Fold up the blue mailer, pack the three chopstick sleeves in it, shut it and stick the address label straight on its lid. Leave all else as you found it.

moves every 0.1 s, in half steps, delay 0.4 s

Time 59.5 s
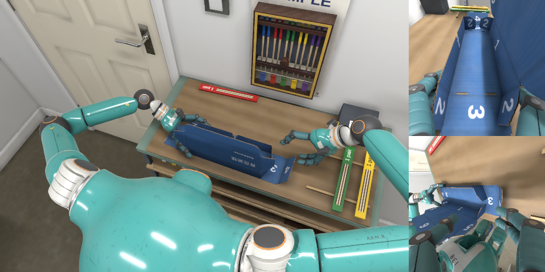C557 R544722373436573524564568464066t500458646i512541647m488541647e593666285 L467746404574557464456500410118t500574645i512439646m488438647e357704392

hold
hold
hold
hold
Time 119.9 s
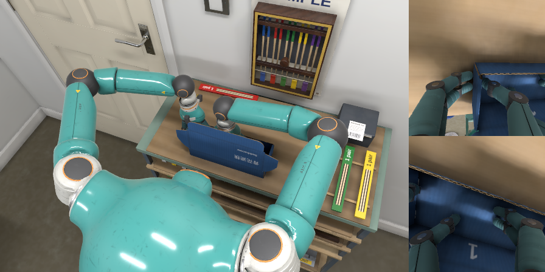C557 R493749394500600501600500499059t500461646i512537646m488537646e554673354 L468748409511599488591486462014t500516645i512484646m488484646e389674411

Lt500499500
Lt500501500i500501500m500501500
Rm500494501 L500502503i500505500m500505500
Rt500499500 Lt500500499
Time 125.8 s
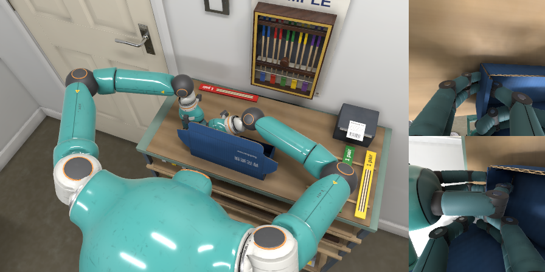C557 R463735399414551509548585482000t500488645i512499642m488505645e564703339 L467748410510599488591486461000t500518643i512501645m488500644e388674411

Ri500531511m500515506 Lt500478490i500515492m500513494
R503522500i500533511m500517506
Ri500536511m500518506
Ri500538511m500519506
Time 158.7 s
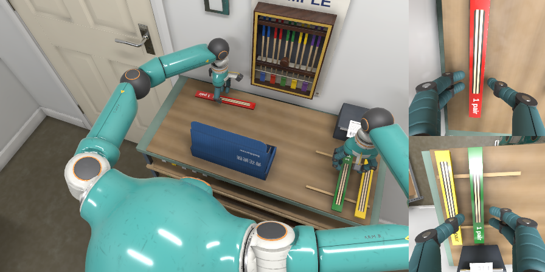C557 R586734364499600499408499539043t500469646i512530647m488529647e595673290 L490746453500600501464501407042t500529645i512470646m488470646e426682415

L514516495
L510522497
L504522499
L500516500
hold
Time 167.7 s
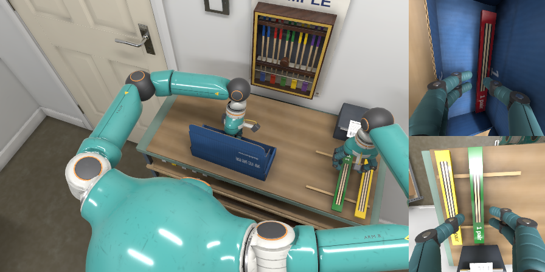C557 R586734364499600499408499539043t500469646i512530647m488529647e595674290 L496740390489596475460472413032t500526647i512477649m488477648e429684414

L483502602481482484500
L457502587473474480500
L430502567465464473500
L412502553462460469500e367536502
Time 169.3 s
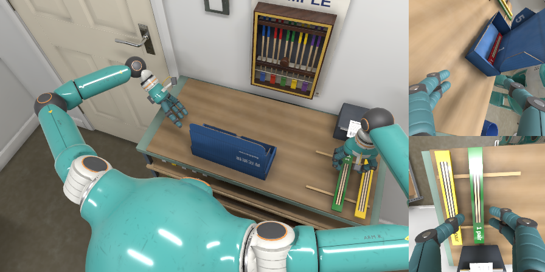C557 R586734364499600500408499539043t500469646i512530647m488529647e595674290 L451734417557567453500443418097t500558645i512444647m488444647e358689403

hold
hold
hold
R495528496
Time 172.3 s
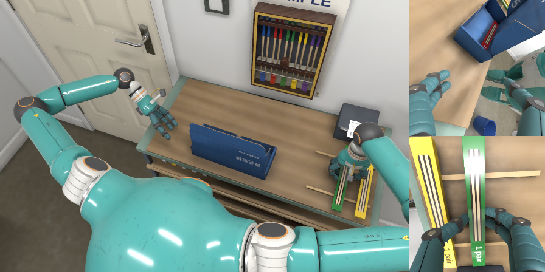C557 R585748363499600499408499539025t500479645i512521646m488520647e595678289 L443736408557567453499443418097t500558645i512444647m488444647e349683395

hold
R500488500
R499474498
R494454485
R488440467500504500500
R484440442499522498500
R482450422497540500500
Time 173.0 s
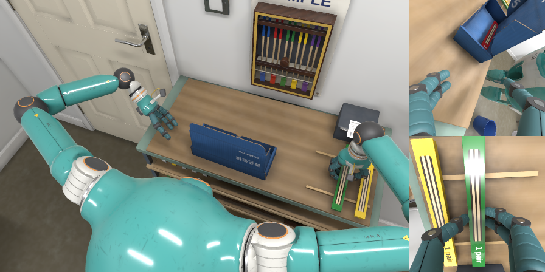C557 R585746363499600499408499539025t500479645i512521646m488520646e595678289 L443736408557567453499443418097t500558645i512444647m488444647e349683395

R481462407497554500500
R482470409496562498500
R479476448496566498500
R474480499497566500500
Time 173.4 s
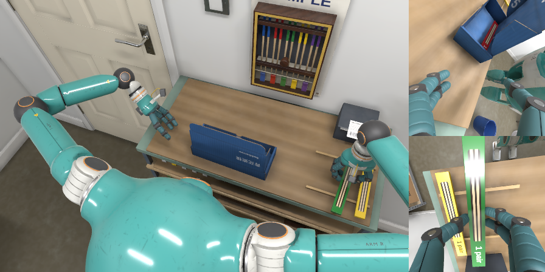C557 R582735353500600499413500549025t500479645i512521646m488520646e594670282 L443736408557567453499443418097t500558645i512444647m488444647e349683395

R474486552496560501500
R473490587494554499500e541574602
R473492605496550498500
R471490606498548497500
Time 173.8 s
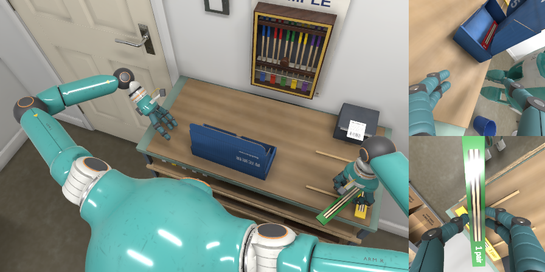C557 R578728339500600497445502583025t500479645i512521646m488520646e587656267 L443736408557567453499443418097t500558645i512444647m488444647e349683395

R470492604499548498500
R470492604499550498500
R473492605499550498500
R472492603499548498500
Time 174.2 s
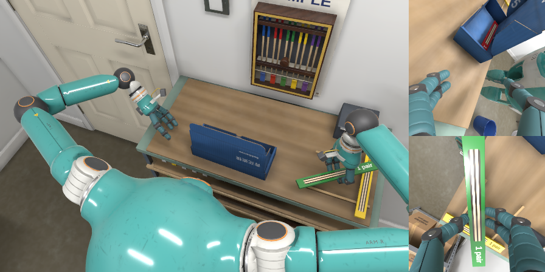C557 R572726357499600494482506598025t500479645i512521646m488520646e594669286 L443736408557567453499443418097t500558645i512444647m488444647e349683395

R462494596498544497500e463506602
R447498587498540497500e460486590
R425504560499530498500e464488569
R407508532502518499500e469500553
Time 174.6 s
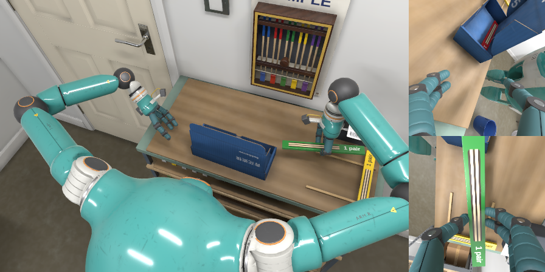C557 R565724380497600493519508598025t500479645i512521646m488520646e592678312 L443736408557567453499443418097t500558645i512444647m488444647e349683395

R396516510e474510542
R394516499
R395516496
R393516497
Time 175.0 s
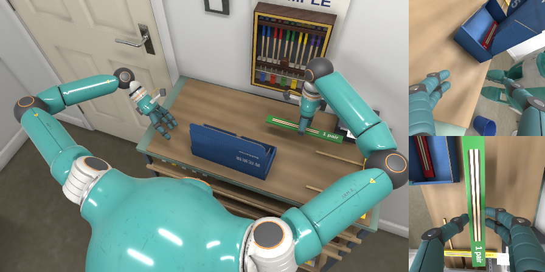C557 R551724396496600491544510590025t500479645i512521646m488520646e584677331 L443736408557567453499443418097t500558645i512444647m488444647e349683395

R393516497
R395516496
R395516496
R400516497501500502500
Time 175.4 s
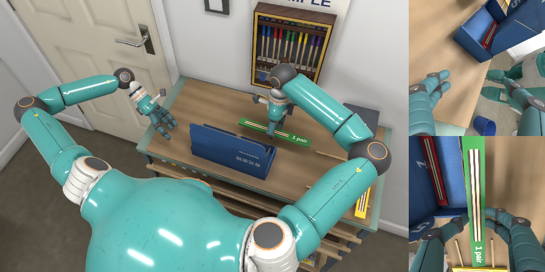C557 R531727396497600492545509589025t500479645i512521646m488520646e577680341 L443736408557567453499443418097t500558645i512444647m488444647e348683395

R439510498
R479502498
hold
hold
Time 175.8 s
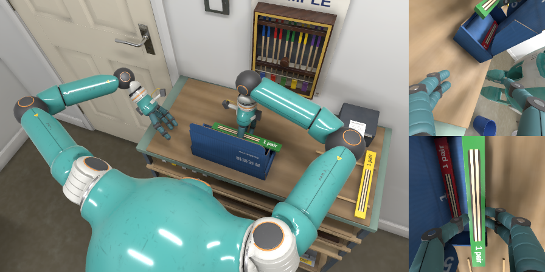C557 R505731395497600492545509589025t500479645i512521646m488520646e566683352 L443736408557567453499443418097t500558645i512444647m488444647e348683395

hold
hold
R488516484502496499500e502502499
R477534469504492499500
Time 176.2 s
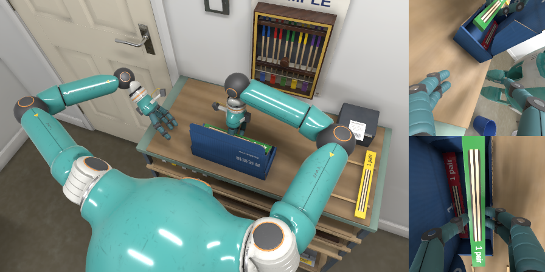C557 R500732395496600492545508589025t500479645i512521646m488520646e562684356 L443736408557567453499443418097t500558645i512444647m488444647e348683395

R483548473
R492556486498498501500
R497548492
R498534494
R496518495
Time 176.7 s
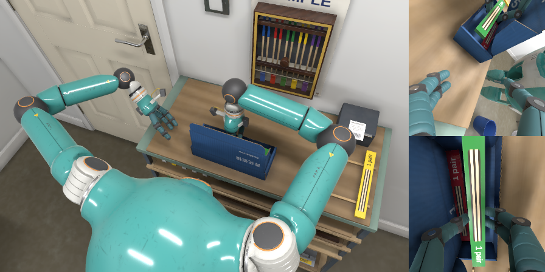C557 R497735392497600494542507590025t500479645i512521646m488520646e562685355 L443736408557567453499443418097t500558645i512444647m488444647e348683395

hold
hold
hold
Rt500506498i500495498m500495498
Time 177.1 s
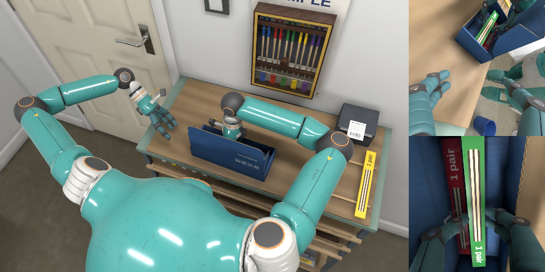C557 R496745389496600493541508591024t500479645i512520646m488520646e562691354 L443736408557567453499443418097t500558645i512444647m488444647e348683395

Rt500499500i500499500m500499500
Rt500498500i500502500m500501500
Rt500498500i500503500m500503500
Rt500497500i500504500m500504500
Ri500504500
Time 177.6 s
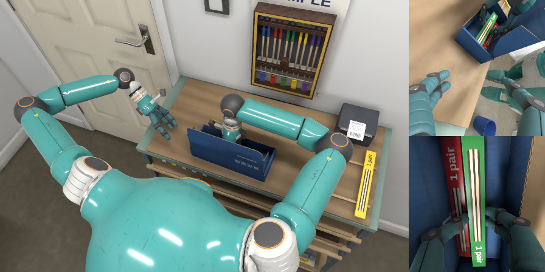C557 R496746389496600493541508591025t500478645i512521646m488521646e562692354 L443736408557567453499443418097t500558645i512444647m488444647e348683395

Ri500504500m500503500
Rt500497500i500504500m500503500
Rt500497499i500504500m500503500
Ri500504500
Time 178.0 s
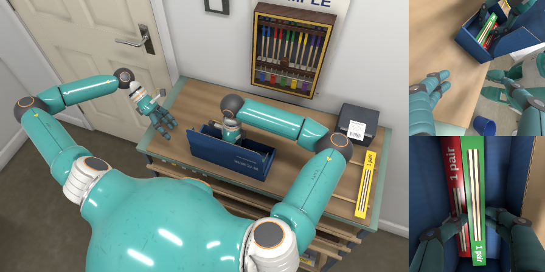C557 R496746389496600493542508591030t500476646i512523647m488523647e562692354 L443736408557567453499443418097t500558645i512444647m488444647e348683395

Rt500497499
Rt500497500
Ri500504500
hold
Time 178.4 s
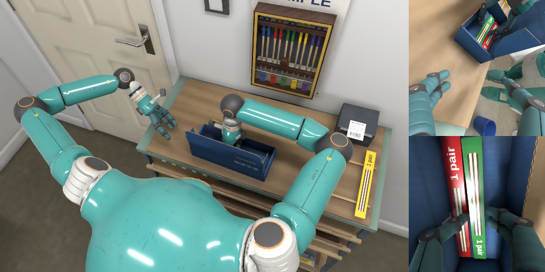C557 R496746389496600493542508591033t500475645i512524646m488525646e562692354 L443736408557567453499443418097t500558645i512444647m488444647e348683395

hold
R501488502t500500501i500500501m500499499
R502474503t500506499i500496499m500495499
R504460509t500511497i500491498m500491498
R507454512t500512496i500490497m500490498
R506470508t500496501i500502501m500502501
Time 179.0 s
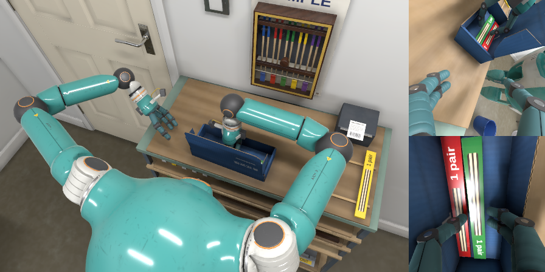C557 R496746389496600493542508591035t500474645i512525646m488526646e562692354 L443736408557567453499443418097t500558645i512444647m488444647e348683395

R502490503t500492503
hold
hold
hold
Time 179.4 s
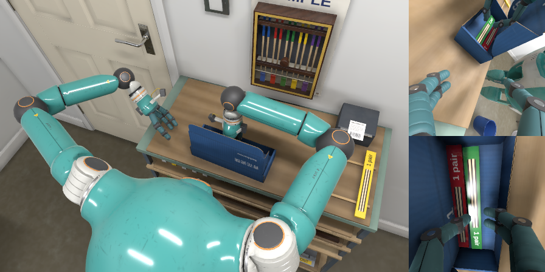C557 R497738391496600493542508591018t500483643i512518645m488518645e562687355 L443736408557567453499443418097t500558645i512444647m488444647e348683395

R500500500
R500500503
R500500503502502499500
hold
R500500500500500500500
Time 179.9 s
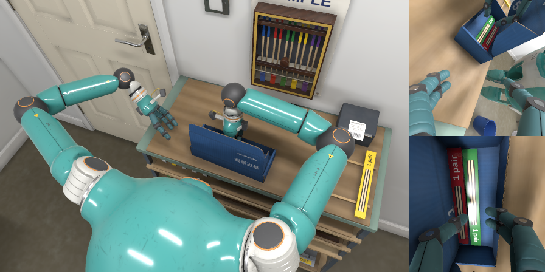C557 R497737391496600493542508591031t500475645i512523646m488523646e562687355 L443736408557567453499443418097t500558645i512444647m488444647e348683395

hold
R504496502t500496500i500505500m500505500
R525476517502498499500t500494500i500507500m500506500
R551456532502496499500
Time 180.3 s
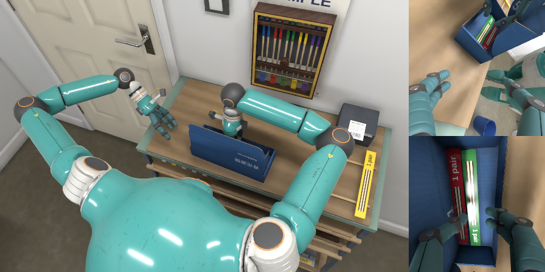C557 R497737392497600494542507590031t500475645i512523646m488523646e562687355 L443736408557567453499443418097t500558645i512444647m488444647e348683395

R574466540502494499500i500503500m500503500
R593488541500494500500
R600500541500492500500
R600502538500490500500
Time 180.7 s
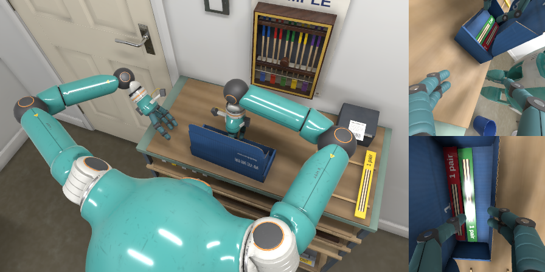C557 R501733394497600494541507591040t500471646i512528646m488528646e563685355 L443736408557567453499443418097t500558645i512444647m488444647e348683395

R602502527502484499500
R604502510502476499500
R600502483503466500500
R595504460503456500500e551492435
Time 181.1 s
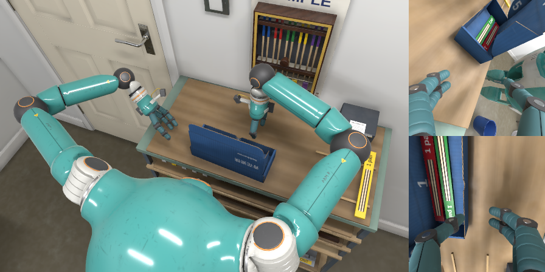C557 R521730403497600494536506593043t500469645i512530646m488529646e569683350 L443736408557567453499443418097t500558645i512444647m488444647e348683395

R590504443503448500500e553490423
R584504435501446502500e551490417
R580506430501444502500
R582504432503444500500
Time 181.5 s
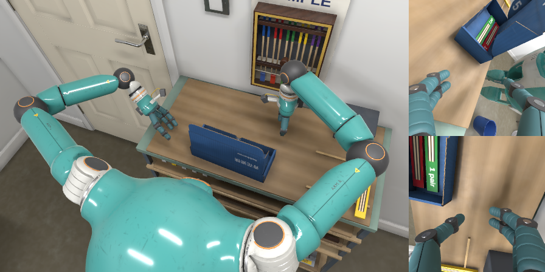C557 R543731403498600495516505599043t500469645i512530646m488529646e577682341 L443736408557567453499443418097t500558645i512444647m488444647e348683395

R582502432503444500500
R582506432500446500500
R582506432500446500500
R582504432501444502500
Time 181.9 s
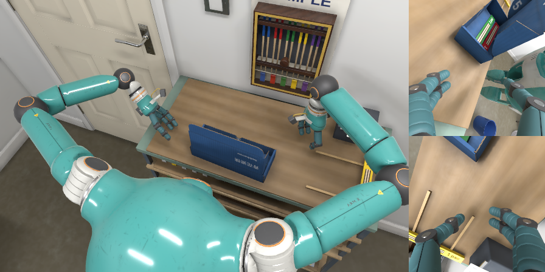C557 R562732389499600497475503597043t500469645i512530646m488529646e588680323 L443736408557567453499443418097t500558645i512444647m488444647e348683395

R580504430501444502500
R582504432501444502500
R582504432503444500500
R577504436503448500500
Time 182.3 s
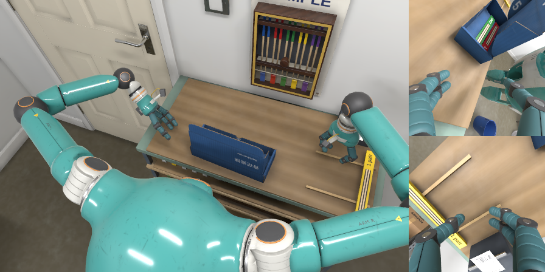C557 R580733374500600498439501579043t500469645i512530646m488529646e594677304 L443736408557567453499443418097t500558645i512444647m488444647e348683395

R547502460500468500500
R516500488500488500500
hold
hold
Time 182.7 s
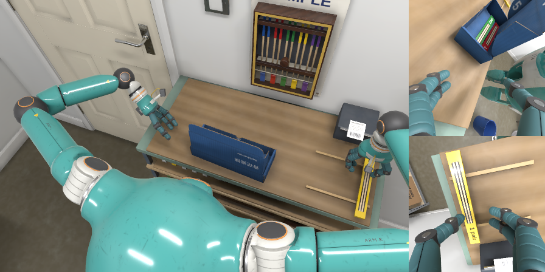C557 R598734359499600500412499547043t500469645i512530646m488529646e594671286 L443736408557567453499443418097t500558645i512444647m488444647e348683395

hold
hold
R497528502
R495554506500502500500
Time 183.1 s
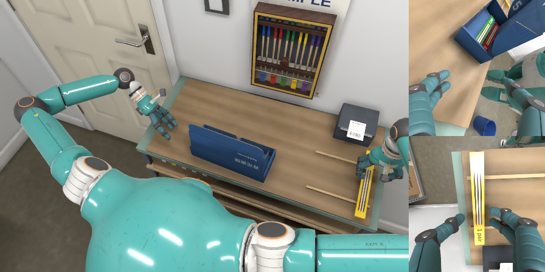C557 R602734356499600501408499539043t500469645i512530646m488529646e594669281 L443736408557567453499443418097t500558645i512444647m488444647e348683395

R495554506
R497540502e502508506
R499532498e501502504
R500524500
R500516500
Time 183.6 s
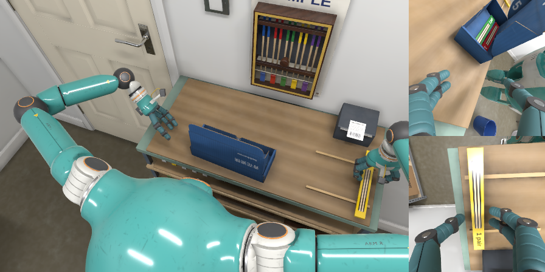C557 R601740356499600501408499539043t500469645i512530646m488529646e594671282 L443736408557567453499443418097t500558645i512444647m488444647e348683395

hold
hold
hold
Rt500505500i500495500m500495500
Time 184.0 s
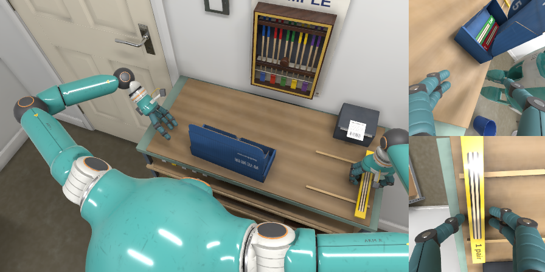C557 R601747357499600501408499539043t500469645i512530646m488529646e594673283 L443736408557567453499443418097t500558645i512444647m488444647e348683395

hold
Rt500505500
Rt500505500i500496500m500495500
Rt500505500i500496500m500495500
Rt500505500i500496500
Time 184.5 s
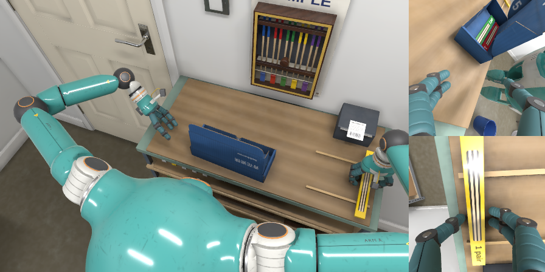C557 R601748357499600501408499539039t500472645i512528646m488527646e594673283 L443736408557567453499443418097t500558645i512444647m488444647e348683395

Rt500502500i500496500m500495500
Ri500499500m500499500
Rt500506498i500497499m500496499
Rt500512496i500493498m500493498
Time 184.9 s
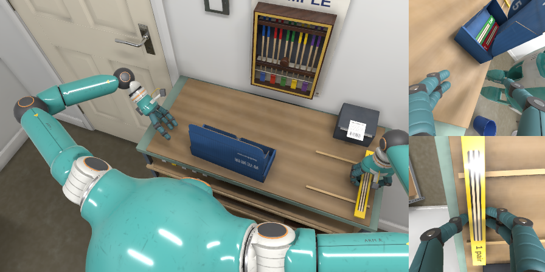C557 R601748357499600501408499539028t500477646i512523646m488522647e594673283 L443736408557567453499443418097t500558645i512444647m488444647e348683395

Rt500514495i500491497m500490497
hold
Ri500490497m500489497
Rm500489496
hold
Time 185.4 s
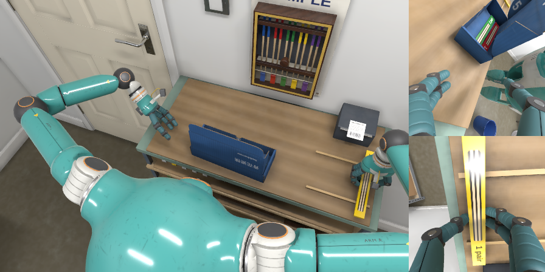C557 R601748357499600501408499539025t500479645i512522646m488521647e594673283 L443736408557567453499443418097t500558645i512444647m488444647e348683395

hold
hold
hold
hold
hold
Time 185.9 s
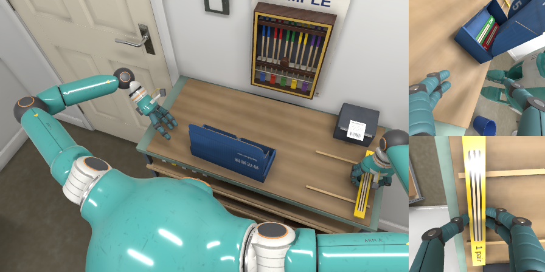C557 R601748357499600501408499539025t500479645i512521646m488521646e594673283 L443736408557567453499443418097t500558645i512444647m488444647e348683395

R500488500
R500474500
R497450492500502500500
R490434487498508501500
R481444494497528500500
R470466507496552498500
R466484518496564498500
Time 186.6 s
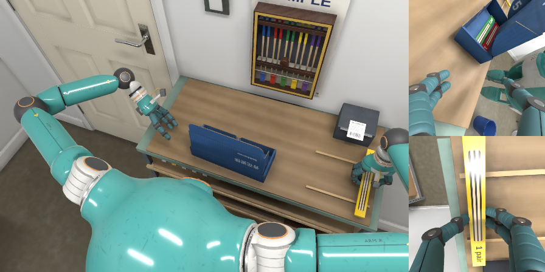C557 R601746357499600501408499539025t500479645i512521646m488521646e594672283 L443736408557567453499443418097t500558645i512444647m488444647e348683395

R467492522496568498500
R468494521496568498500
R464494522497568500500
R451494529497566500500
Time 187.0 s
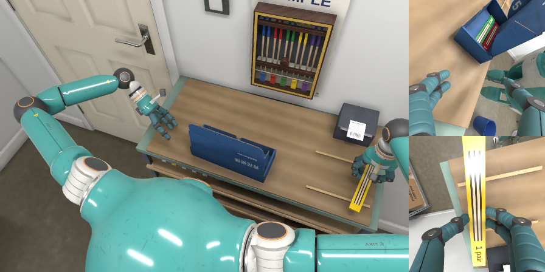C557 R597734356500600499419500558025t500479645i512521646m488521646e594668282 L443736408557567453499443418097t500558645i512444647m488444647e348683395

R435496536496560498500e501512549
R421498544499548498500
R410498550499534498500
R403500550498526501500
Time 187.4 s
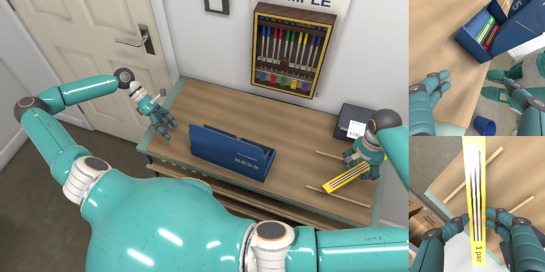C557 R589733360499600496457503590025t500479645i512521646m488521646e594671288 L443736408557567453499443418097t500558645i512444647m488444647e348683395

R403500550498524501500
R405500550500524500500
R405500550500524500500e472514586
R404500549500522500500e466510588
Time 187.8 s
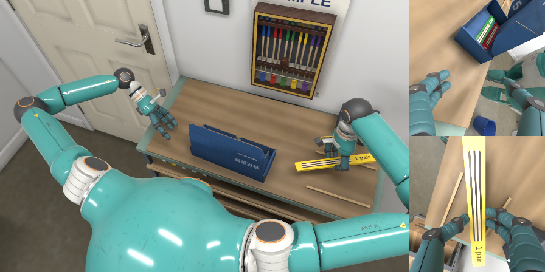C557 R572732369499600495492505600025t500479645i512521646m488521646e594675301 L443736408557567453499443418097t500558645i512444647m488444647e349683395

R403500550500522500500e458510588
R404502552500524500500
R404498552500524500500
R404502549498522501500
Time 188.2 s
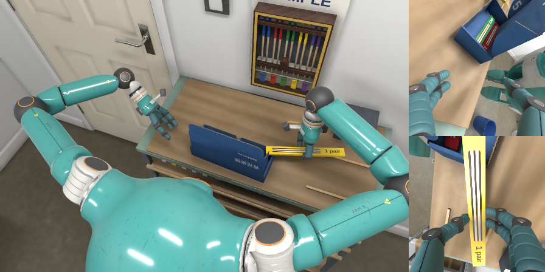C557 R551732380498600494510506599025t500479645i512521646m488521646e590680319 L443736408557567453499443418097t500558645i512444647m488444647e349683395

R404500549500522500500
R402498543500522500500
R401498528500520500500
R412500486500514500500e459496535
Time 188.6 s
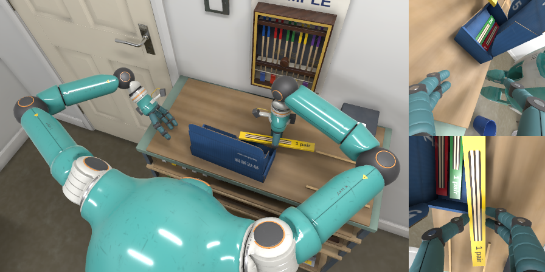C557 R530732391497600493527507596025t500479645i512521646m488521646e579682338 L443736408557567453499443418097t500558645i512444647m488444647e349683395

R432500448500508500500
R464500455
hold
hold
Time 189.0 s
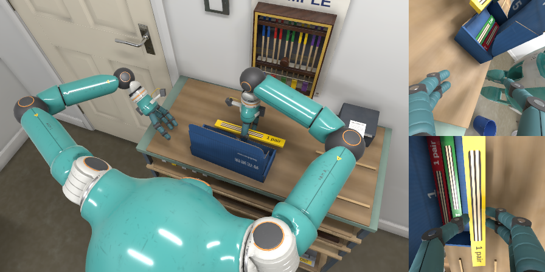C557 R508732400496600493542508590025t500479645i512521646m488521646e565683353 L443736408557567453499443418097t500558645i512444647m488444647e349683395

R501500502
hold
hold
R491518492489500506500
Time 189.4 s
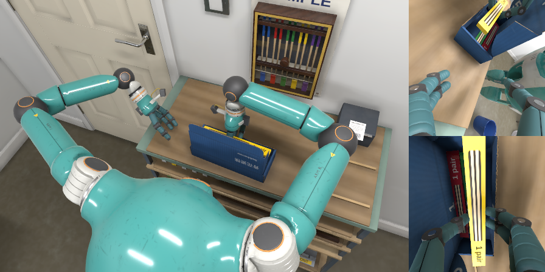C557 R499732392496600493545508589025t500479645i512521646m488521646e563683355 L443736408557567453499443418097t500558645i512444647m488444647e348683395

R481536484480500510500
R481546482482500509500
R490546483488500507500
R494540485
